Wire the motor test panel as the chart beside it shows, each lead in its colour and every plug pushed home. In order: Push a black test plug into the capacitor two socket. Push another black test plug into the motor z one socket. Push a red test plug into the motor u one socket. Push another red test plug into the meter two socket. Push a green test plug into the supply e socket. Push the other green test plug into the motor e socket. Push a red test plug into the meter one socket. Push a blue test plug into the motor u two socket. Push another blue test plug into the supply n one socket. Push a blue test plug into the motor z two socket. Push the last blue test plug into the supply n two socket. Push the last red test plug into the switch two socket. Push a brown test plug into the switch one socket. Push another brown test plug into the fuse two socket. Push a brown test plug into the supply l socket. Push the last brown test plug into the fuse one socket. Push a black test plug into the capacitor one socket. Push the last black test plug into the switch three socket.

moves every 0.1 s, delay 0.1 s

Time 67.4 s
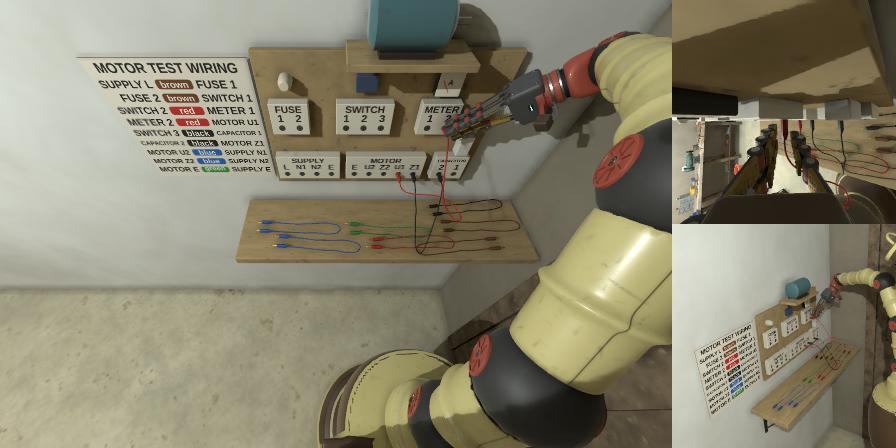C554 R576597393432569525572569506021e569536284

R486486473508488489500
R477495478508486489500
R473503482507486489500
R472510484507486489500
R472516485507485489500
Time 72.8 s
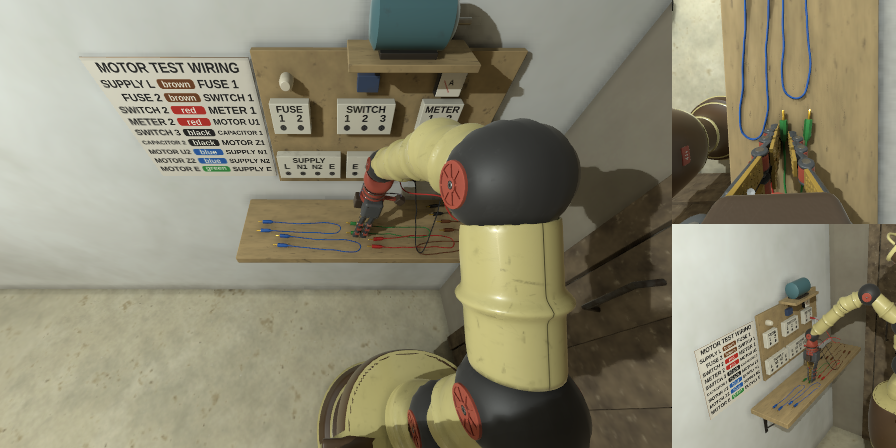C553 R521680377487599499499501600013e542545297

hold
hold
hold
hold
R502490500501502500500
R502478501502505500500
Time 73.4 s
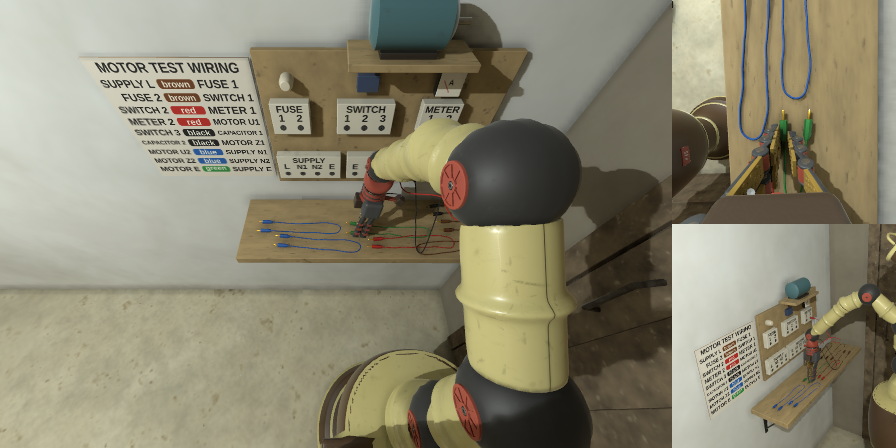C553 R521680377487599499499501600012e542545296

R501466500502511500500
R499463498501516499500
R497469499502519499500
R496477500502519499500
R495483500502520500500
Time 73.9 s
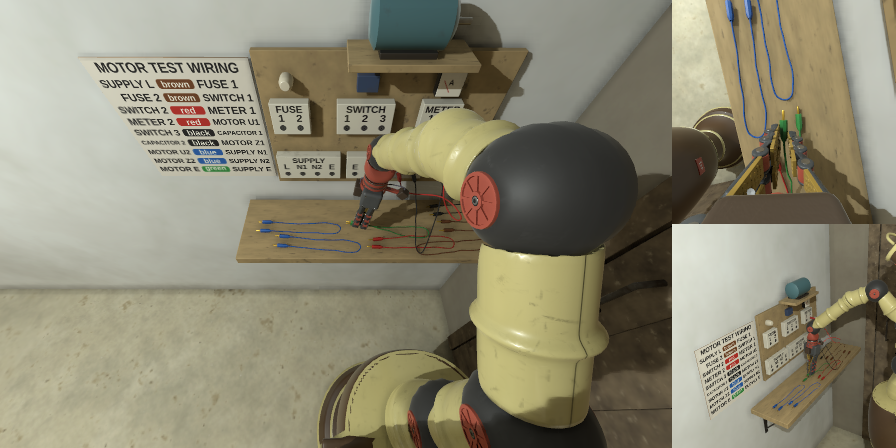C553 R521665377488599506523497597012e543539285

R494482501502520501500
R492481500502520501500
R490478499502519501500
R486475498503519501500
R483472498503520502500
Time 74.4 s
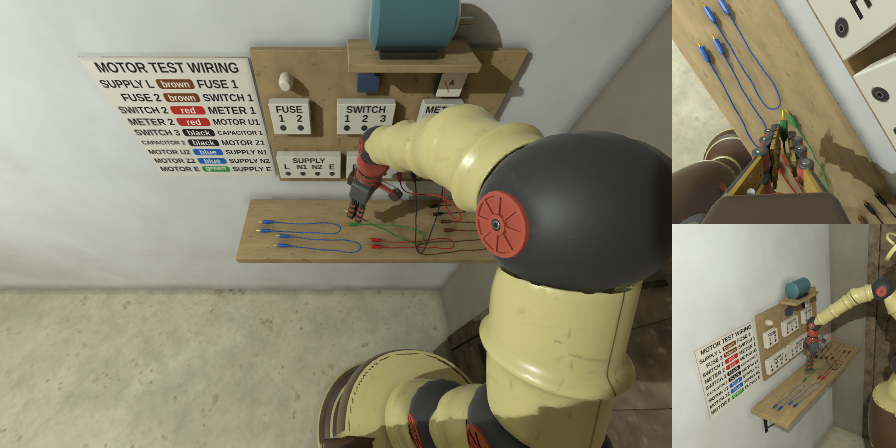C553 R516656377491599514556493583012e542535277

R479468498503520502500
R476467498503520502500
R477470499503519503500
R481476501503519503500
R486482503503519504500
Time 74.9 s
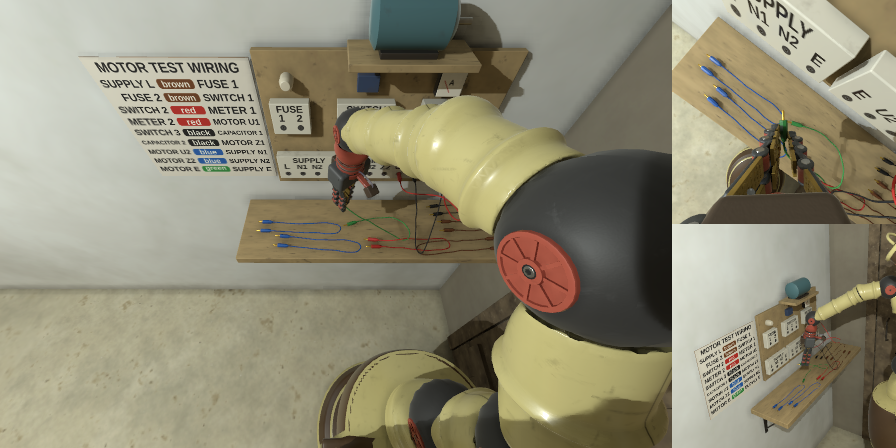C553 R505641377494597522581491558012e541533270

R489487504503520504500
R492491504504520504500
R494494505504519504500
R496497506504519505500
R497500509504518505500
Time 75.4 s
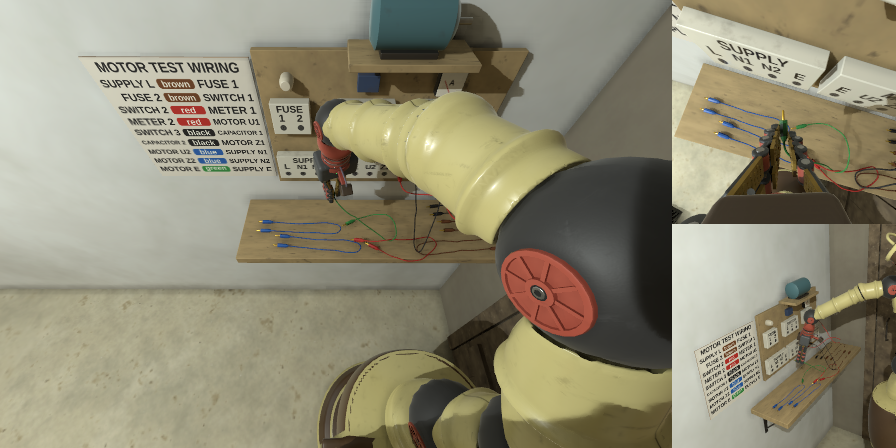C553 R499636380497595530596495526012e540533269

R498506514504516504500
R499511519504514503500
R500512517503509503500
R500508512502505502500
R501503504
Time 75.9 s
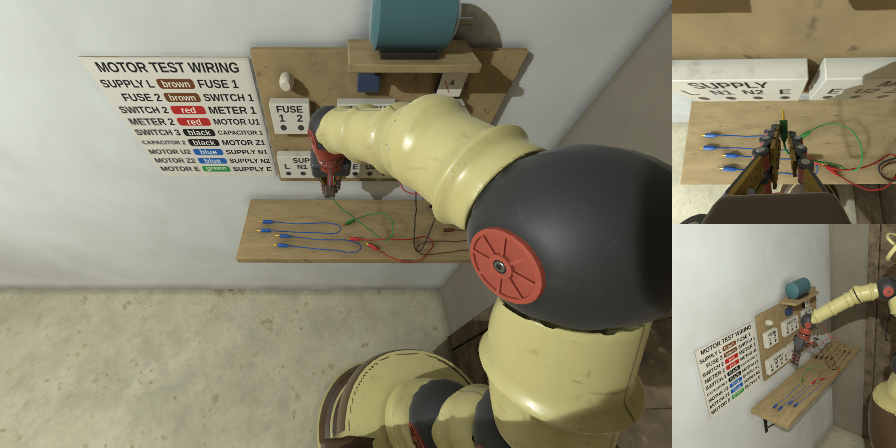C554 R498641388499594535600500502012e538535275

hold
hold
hold
hold
hold
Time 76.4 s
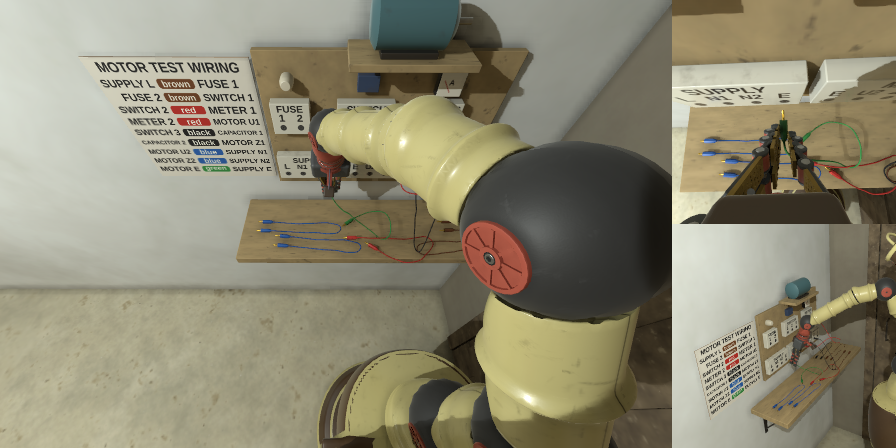C553 R498642389499593536600500501012e537535276

hold
R503498504
R504498509
R504498509
R502499506
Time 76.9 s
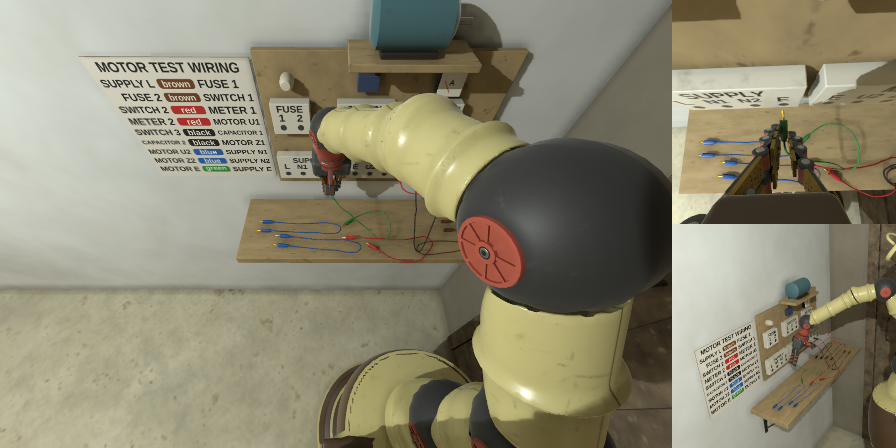C553 R499642391499593536600500501012e537536278

R501498503
R501497503
R501495503
R501494502
R501492503
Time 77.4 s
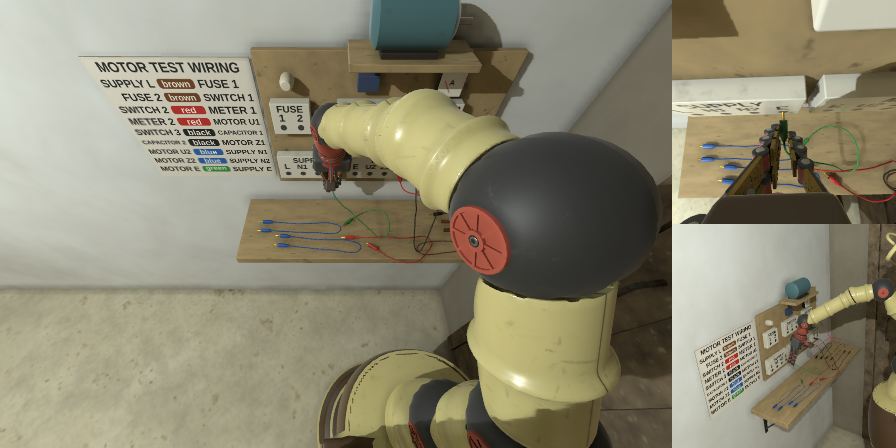C553 R499642393500594535600500501012e537536279

R501491504
R501492505
R501494507
R501496509
R501496511
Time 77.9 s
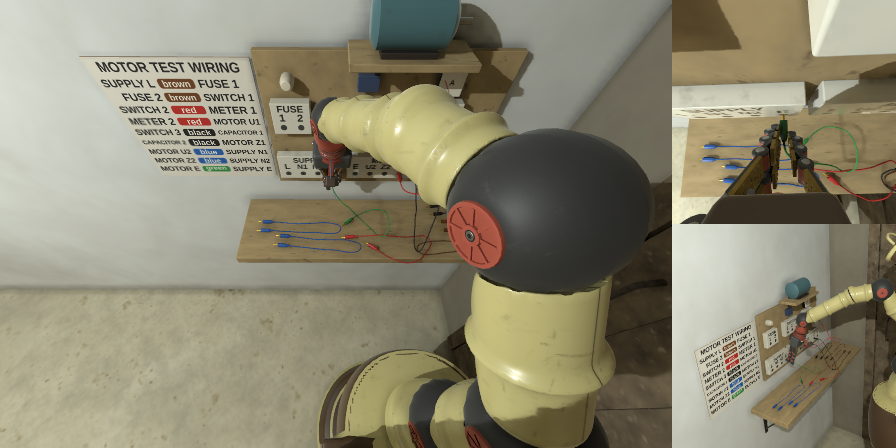C553 R499640395500594534600500501012e536536281

R501496512
R501496513
R501497512
R501498507
R501499504
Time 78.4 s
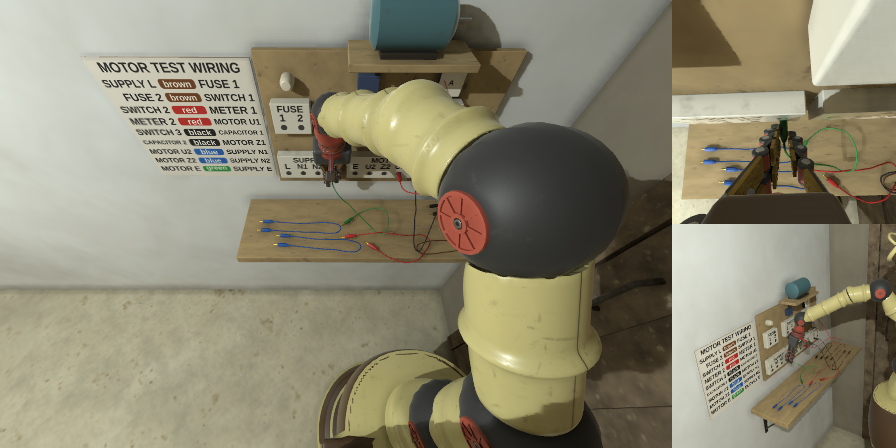C553 R499640398500594534600500501012e536537284

R501499501
hold
R501499501
hold
hold
